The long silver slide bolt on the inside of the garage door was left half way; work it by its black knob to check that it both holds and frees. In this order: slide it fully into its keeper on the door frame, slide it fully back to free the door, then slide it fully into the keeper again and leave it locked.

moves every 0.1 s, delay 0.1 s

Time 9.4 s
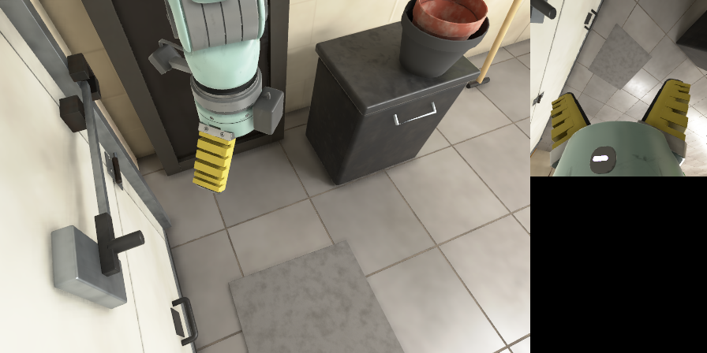C559 R486581310500600499539501592087e474525350

hold
R500502500
R500508500e500508500
R500516500e500517500
R500524500e500524500
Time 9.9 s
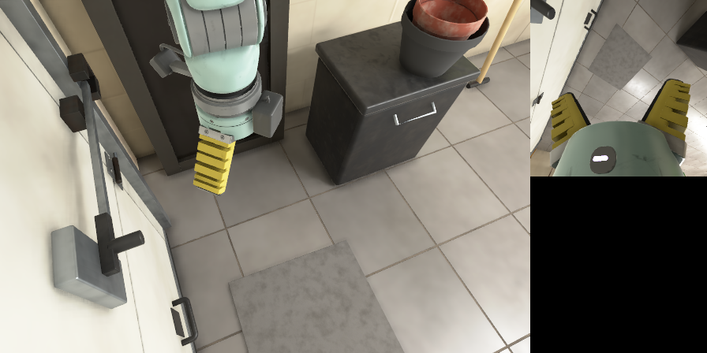C559 R486583310500600500539501592087e474526350

R500529500e501526500
R500527500e501525500
R501523500e501523500
R500520499e500521500
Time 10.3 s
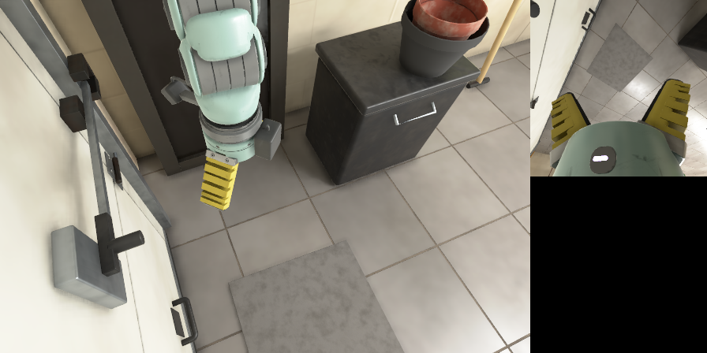C559 R486594310500600500539500592087e474536350

R500521500e500521500
R500521500e500521500
R500520500e500521500
R500517500e499519500
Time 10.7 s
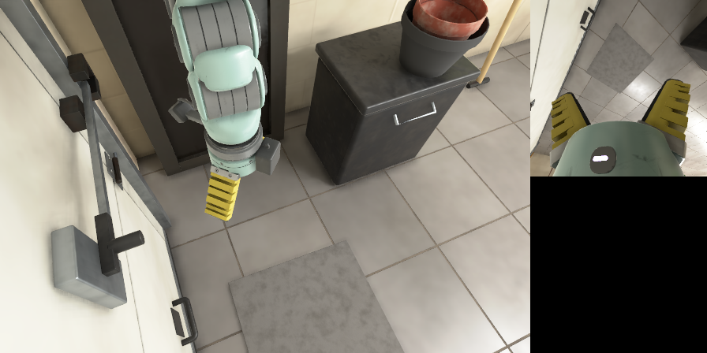C559 R486603310500600500539501592087e474545350

R500510500e498513500
R500503500
hold
hold
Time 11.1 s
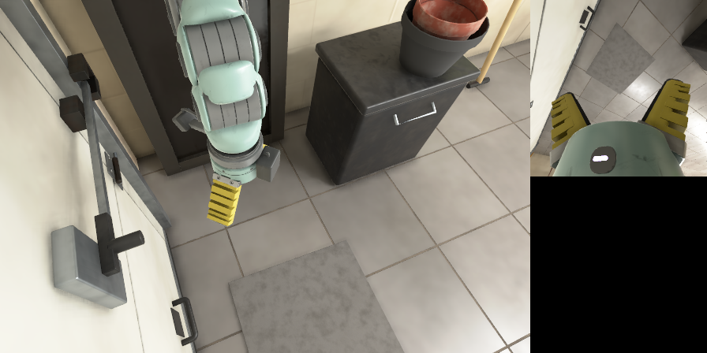C559 R486606310500600499539501592087e474550350

hold
hold
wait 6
R496500498500497504497
R491500496500494508490
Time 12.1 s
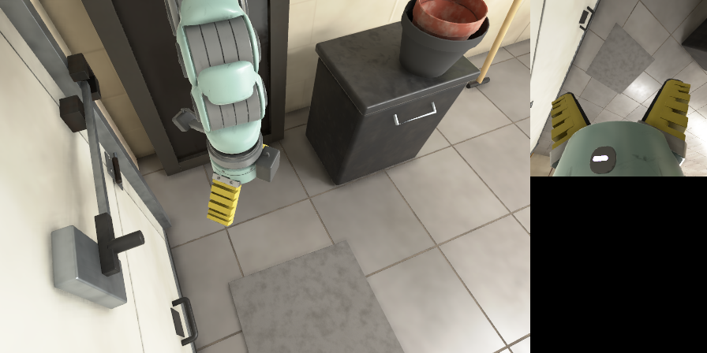C559 R486606310500600499539501592087e474550350

R486500494500490512500
R482500492501488514484
R480499491501487516500
R480498491500487517488e507500494
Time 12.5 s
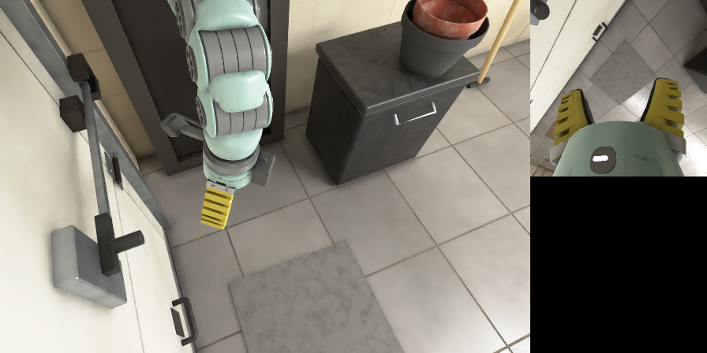C559 R480606308483599499525505597073e475549347

R480499492500486517500e508503497
R480499492500486517489e509507499
R480499492500486517500e509509500
R481499492500487517490e509511502
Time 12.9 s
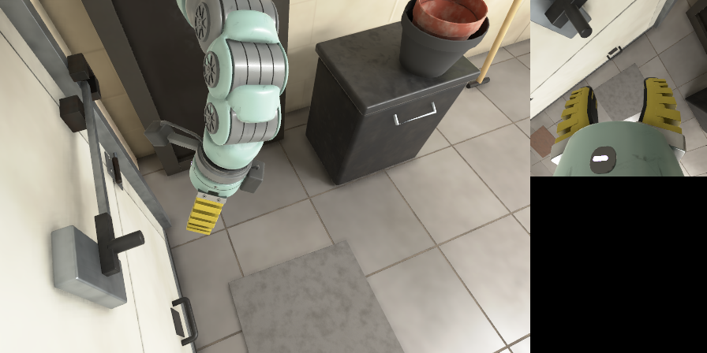C559 R473605304464593494507509599062e478550346

R481500492501487517500e509511503
R481500492501487517494e509512504
R482501492500486516500e508513507
R482502492500486516500e506513508
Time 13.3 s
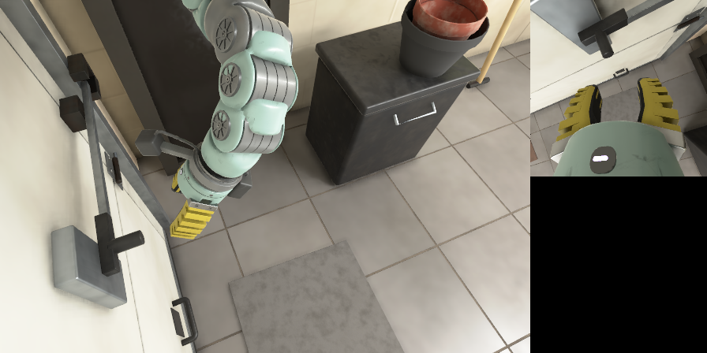C559 R465605301443581485485507599050e482554346

R484503493500487515500e506514508
R486503494500489514500e507514508
R490502495500491511500e507512507
R492502497500494508500e505509506
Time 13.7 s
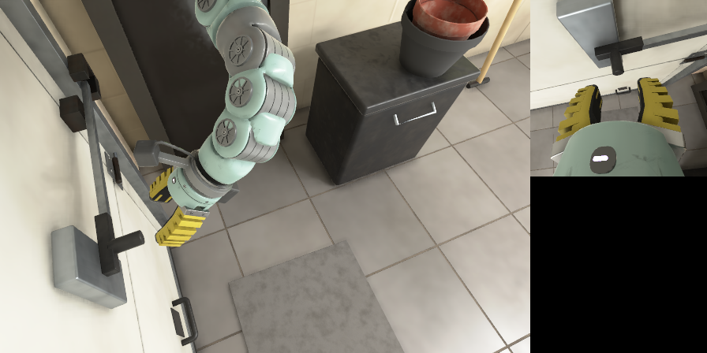C559 R459606298431568475467502594050e484560349

R496502499500496504500
hold
R500500499
hold
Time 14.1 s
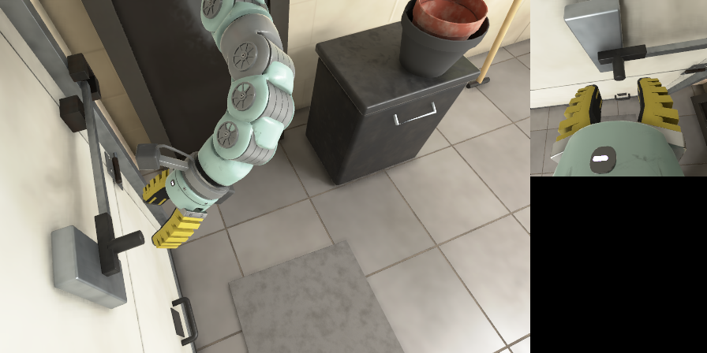C559 R457607297429564472463500593050e486562351

hold
R491508498e503505499
R482516495499501500500e505509496
R477521493e506510491
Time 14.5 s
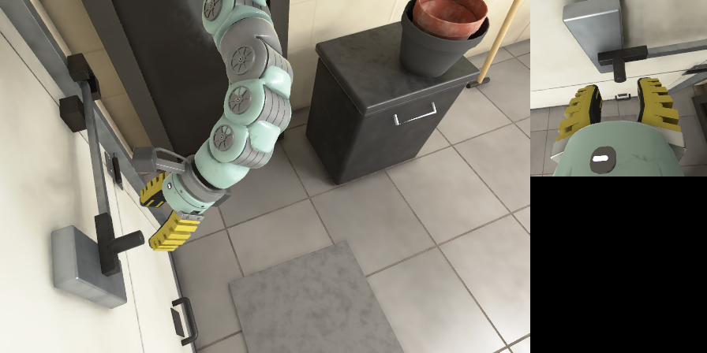C559 R455609296429564472463500593050e486563351

R477521492e505508488
R479519493e504505486
R483516495500499499480e502504487
R489511497e501501491
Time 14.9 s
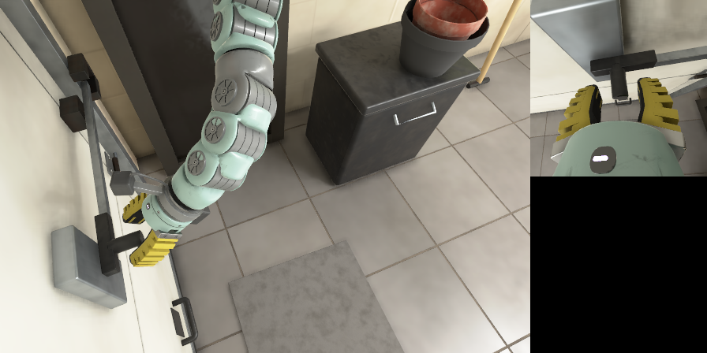C559 R447616293428564472464500593050e488566346

R494507498e501501494
Re500501497
R499501500
hold
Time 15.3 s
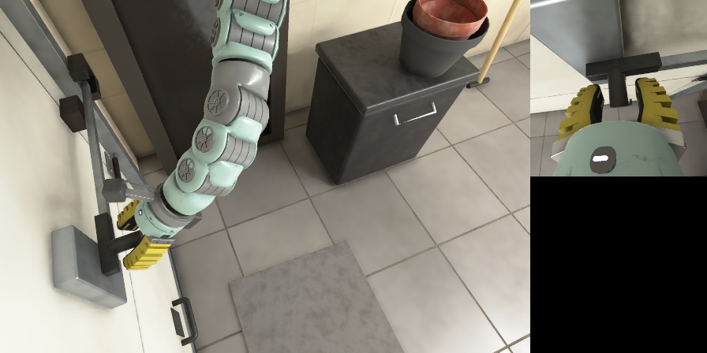C559 R443619292429564471463501593042e489566343

R500500500500500500462
hold
hold
hold
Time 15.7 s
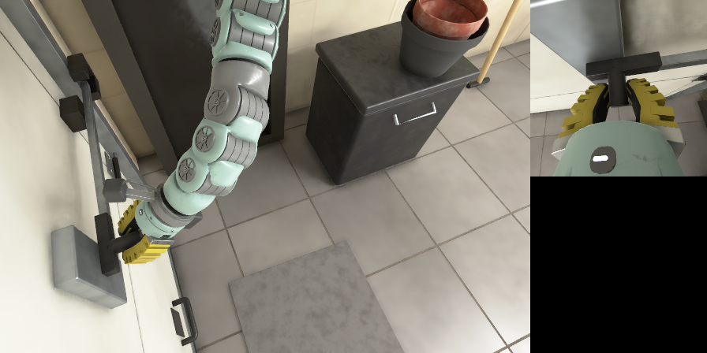C559 R444619292429564471463501593024e489566343

hold
hold
hold
hold
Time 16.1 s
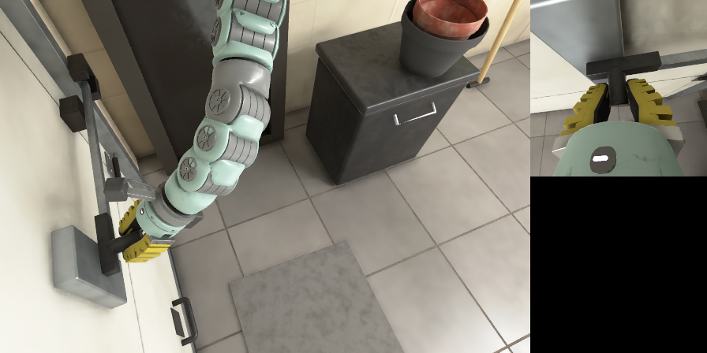C559 R444619292429564471463501593021e489566343

R496501504
R494501509
R492502515e496506515
R491502518
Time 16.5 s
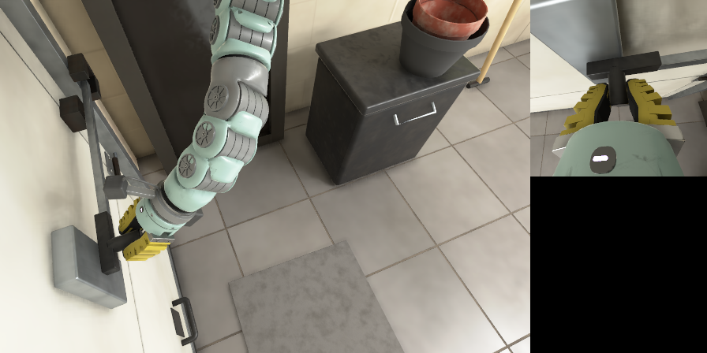C559 R443619293429564470463502593020e488567345

R492502516
R493502512
R496502506
hold
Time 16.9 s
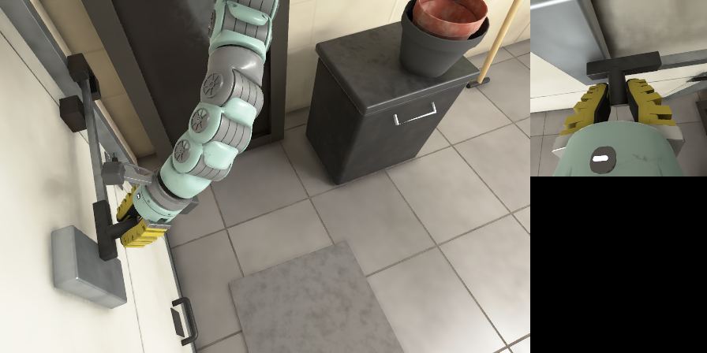C559 R441619298429564470463501593020e487568351

hold
R499502498
R502502490
R506502482
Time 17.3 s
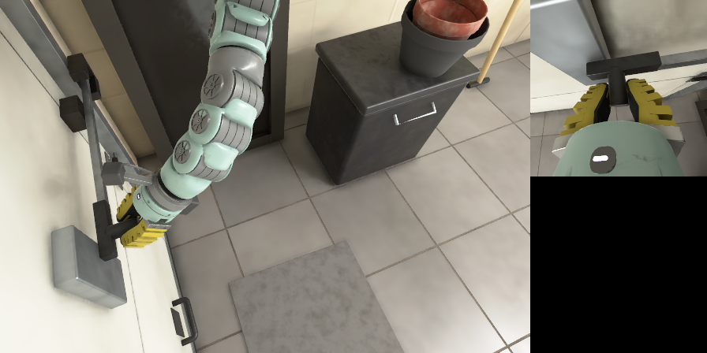C559 R441619298429564472464501593021e487568350

R509502473
R512501467
R511501470
R506501481
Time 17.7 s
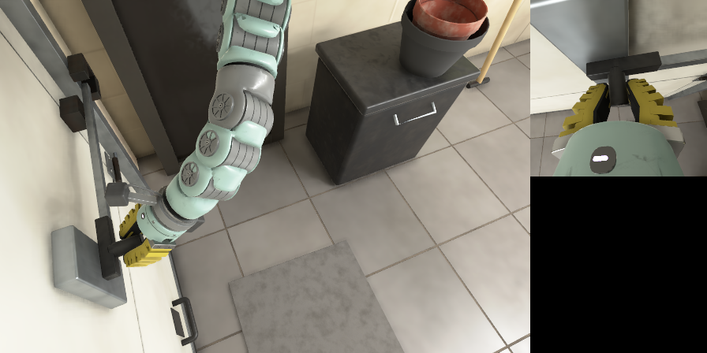C559 R444619291428564472464500593022e490566341

R504502486
R501502494
hold
hold
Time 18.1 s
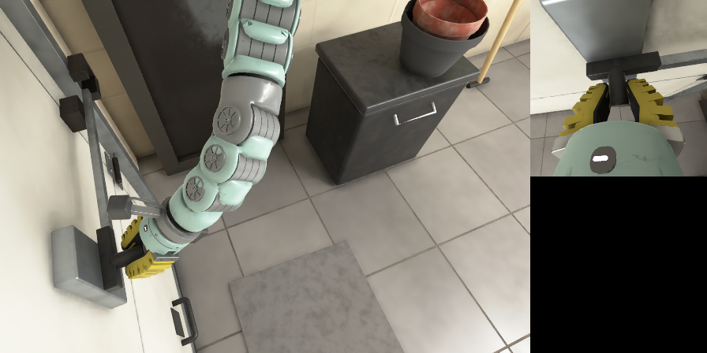C559 R446619286428564473464500593021e493564334

R498502501
R495502509
R491502517
R488502526
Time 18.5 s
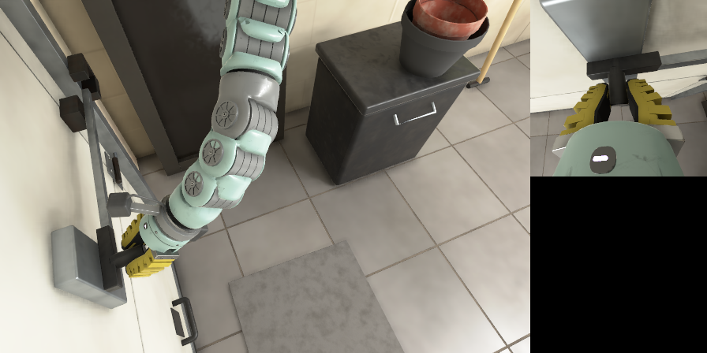C559 R446619287429564470462502593020e492565338

R485502533
R486502530
R491502519
R493502514
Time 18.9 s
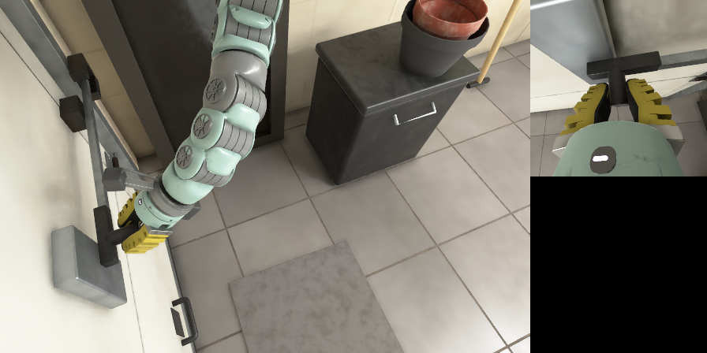C559 R442619296429564470463502593020e488568348

hold
hold
R497502503501501500516
R498502501501501500532
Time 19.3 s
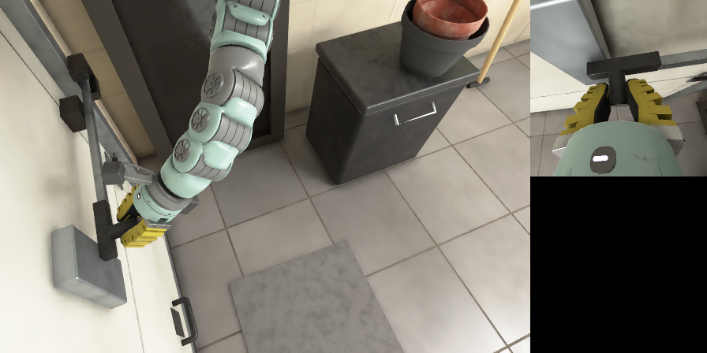C559 R441619298429564470463502593020e487568351

hold
hold
hold
hold
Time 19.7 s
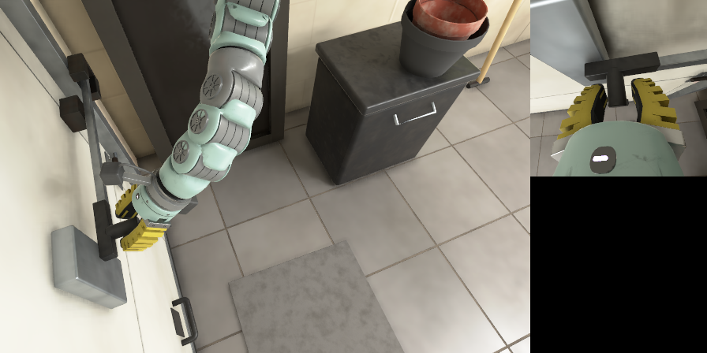C559 R441619298429564471463501593041e487568350

hold
R501500500500500500540
R506496501500500500540
R512490504500500500540
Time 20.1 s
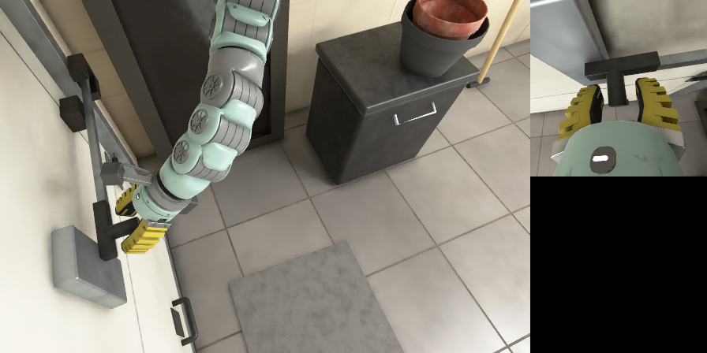C559 R441619298429564472464501593046e487568350

R520482508500500500540
R526475510500500500535
R533470512
R537466513
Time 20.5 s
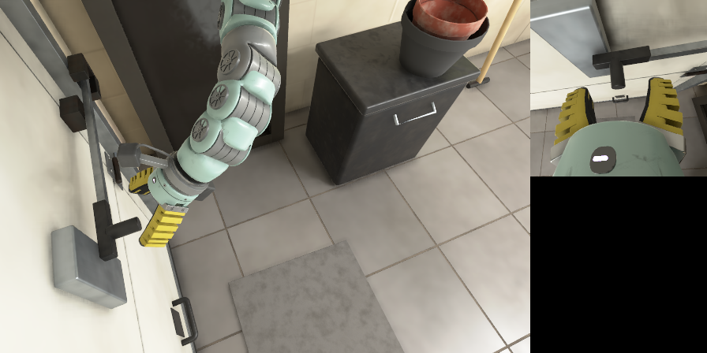C559 R450611302429565471463501593073e489568357

R534469514
R529473511
R518483506
R508492502
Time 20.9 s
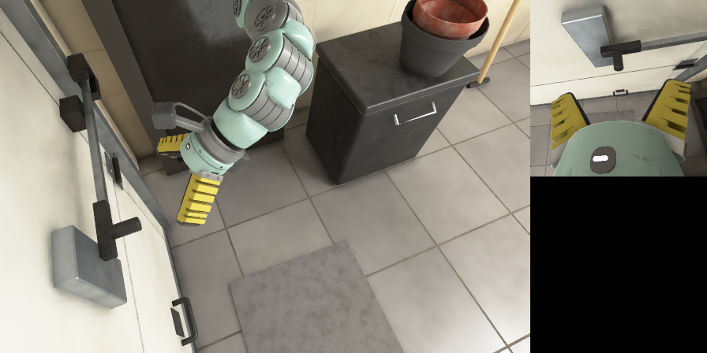C559 R463599307430565471463501593087e495566363

hold
R499500500501500501500
hold
hold
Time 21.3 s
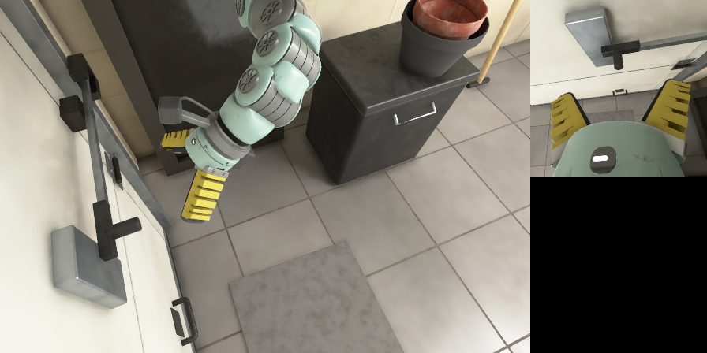C559 R464598307429564472463500593087e496566364

hold
hold
hold
hold
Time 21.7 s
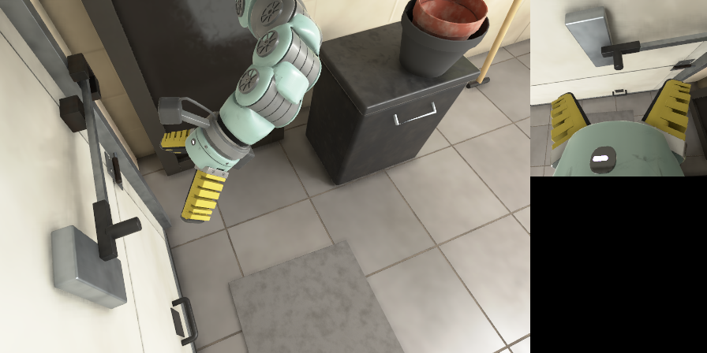C559 R464598307429564472463500593087e496566363

hold
hold
hold
hold
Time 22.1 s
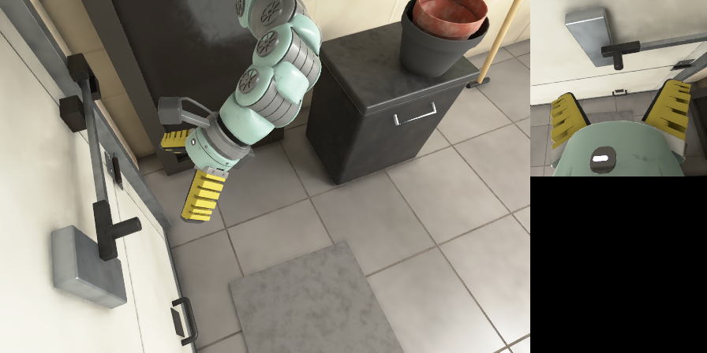C559 R464598307429564472463500593087e496566363

done
